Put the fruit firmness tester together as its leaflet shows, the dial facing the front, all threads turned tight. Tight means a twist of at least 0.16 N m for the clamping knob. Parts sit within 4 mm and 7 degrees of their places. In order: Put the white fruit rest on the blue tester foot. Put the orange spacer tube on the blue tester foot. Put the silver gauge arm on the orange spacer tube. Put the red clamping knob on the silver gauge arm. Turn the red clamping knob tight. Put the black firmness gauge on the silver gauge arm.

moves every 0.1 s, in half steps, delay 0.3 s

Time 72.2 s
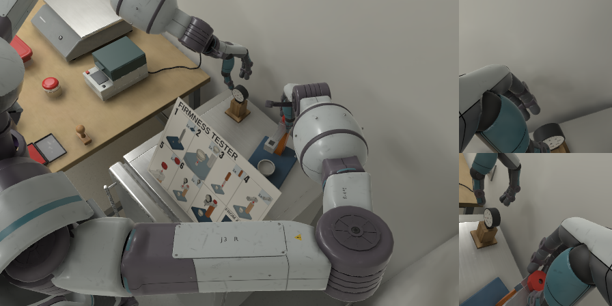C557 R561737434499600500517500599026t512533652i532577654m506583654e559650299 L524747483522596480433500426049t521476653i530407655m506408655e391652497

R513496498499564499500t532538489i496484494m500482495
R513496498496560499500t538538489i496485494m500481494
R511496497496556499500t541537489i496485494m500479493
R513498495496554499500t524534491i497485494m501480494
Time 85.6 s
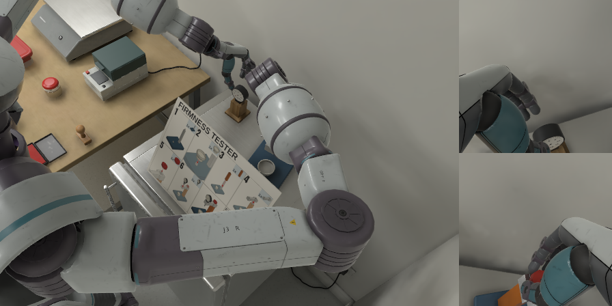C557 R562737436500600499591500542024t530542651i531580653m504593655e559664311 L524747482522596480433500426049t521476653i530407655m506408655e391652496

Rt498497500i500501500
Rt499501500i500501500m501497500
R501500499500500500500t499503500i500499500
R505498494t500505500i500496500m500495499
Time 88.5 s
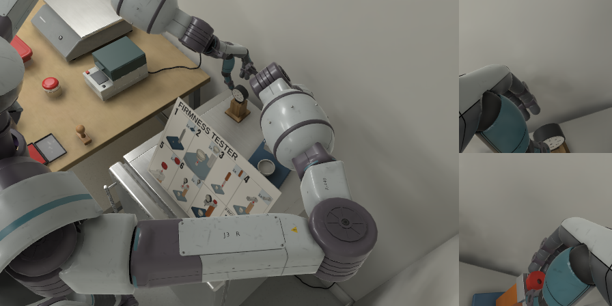C557 R563737435501600500589499546029t518534653i530578654m506588656e559664309 L524747483522596480433500426049t521476653i530408655m506408655e391652496

Ri500501500m500502500 L507534493e515516498
Rt499500500m500502500 L507530493t500502500i500500501m500501500
Rt499498500i500502500m500503500 L505528494t500496500i500504500m500504500
Rt500493500i499509500m500505500 L505524494t500492500i500508500m500508500
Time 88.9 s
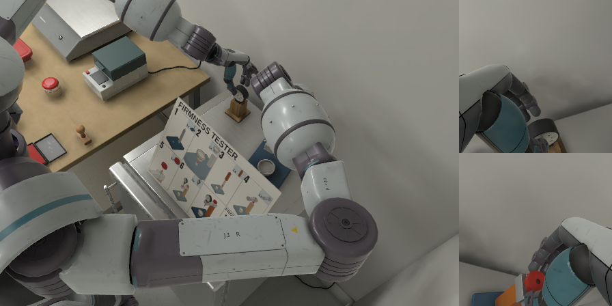C557 R563736434500600500589500546033t519531653i531581654m506589656e559663309 L526754481521596480433500425040t522471653i530411654m506410654e393656496

Rt502490500i499514500m500506499 L504514498t500490500i500510499m500510500
Rt503493500i499510500m500503499 Lt500490500i500511500m500511500
Rt502498500i500504500m500500499 Lt500492500i500505500m500505500
Rm500498499 Lt500499499i500501499m500501499
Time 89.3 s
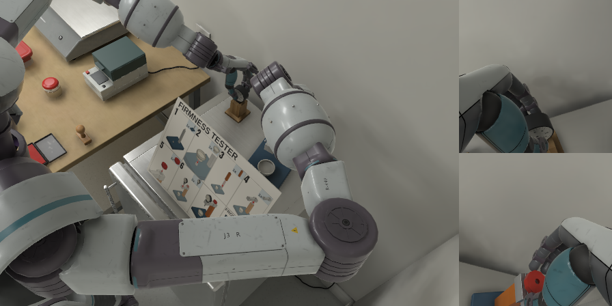C557 R563736434500600500589500545043t518527653i530587654m506593656e559663309 L527759480521596480433500425030t522467653i530417655m506416655e396659496

Rt501501500 Lt501491497i500505498m500502498
Lt501484494i500511496m500505497
L500500500t502481494i500513496m500506498
Li500514496m500507498
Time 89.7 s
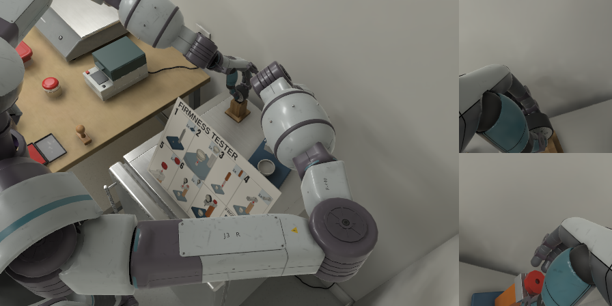C557 R563736434500600500589500546051t521522653i530594654m506594654e559663309 L527760480522596481433500425021t522463653i530421655m506421655e396660496

R500496500
R503482500 Li499513496
R507464501
R514442499500496500500e500470492
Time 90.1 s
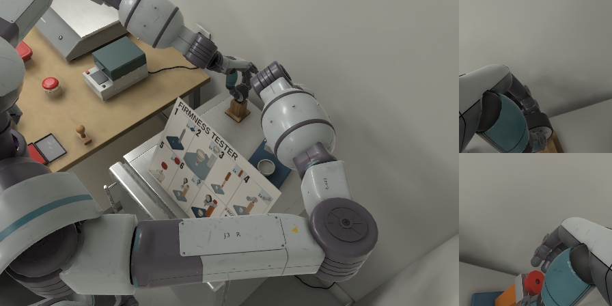C557 R563736434500600500589500546051t521523653i530594654m506594654e559663309 L527760480522596481434500425019t522461652i530422654m506422654e396660496

R518434498499488499500t500497500i500502500m499502500e501464484 L500496500
R519446491497476494500t500495500i500505500m499505500e502470472 L500482500
R519468485497468492500e501484463 L499466499
R518480481495464490500e501490457 L501442499
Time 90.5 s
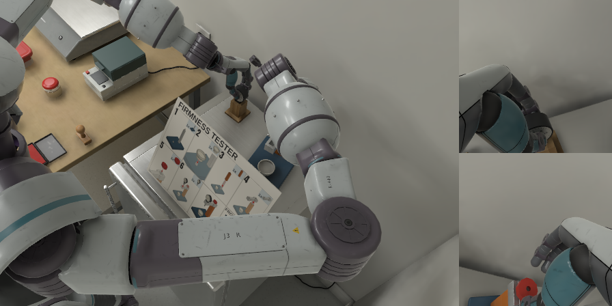C557 R565728434500600500588500547051t521523653i530594654m506594654e559660308 L527760480522596481433500425019t522461653i529422654m506422654e396660496

R518478481497462489500e500490456 L503426494
R515484481495460490500e500492456 L505424477499500501500
R515484481497460492500e498492455 L513426460
R516482482497462492500 L524430435500498500500
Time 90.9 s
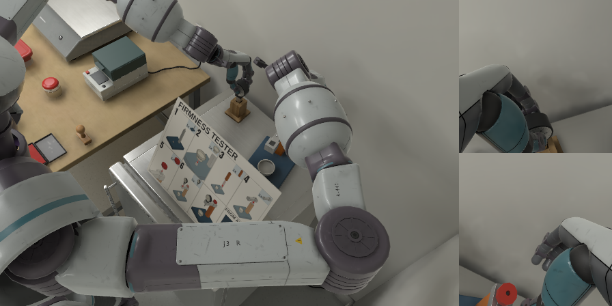C557 R569720432507600497575497566060t521518653i530598654m505599654e560656301 L527751480522596481434500425019t522461653i529422654m506422654e395656496

R518484481497462492500 L532440418e545464484
R518484481497462492500 L533446408e554464482
R518482481497462492500 L533446408500498500500e557464479
R515484481497462492500 L532446407e556468478
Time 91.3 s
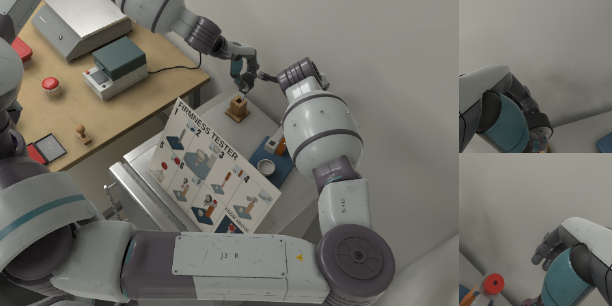C557 R573717428515599497553494584060t521518653i530598654m505599654e559654293 L530737470522596480434500425019t522461653i529422654m506422654e396648495

R515480481498462490500 L532442410500498500500e560466473
R515480481497462492500 L532444410501498501500e564464469
R516486480495462490500 L533448408500496503500e564468466
R518484481495462490500 L534444407500496500500e564464463
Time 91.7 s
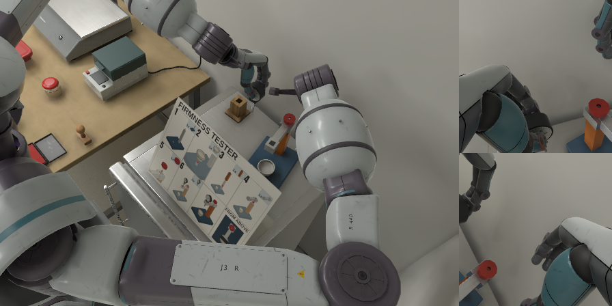C557 R576713424522598500528494596060t521518653i530598654m505599654e559653285 L537726451523595481435500424019t522461653i529422654m506422654e407641491

R518484481497462492500 L533444408e562462459
R516488480495462493500 L527454408500496500500e563468458
R516478482497460492500 L526450413500494500500e560466455
R515480481495460490500 L515470424500492500500e554476460
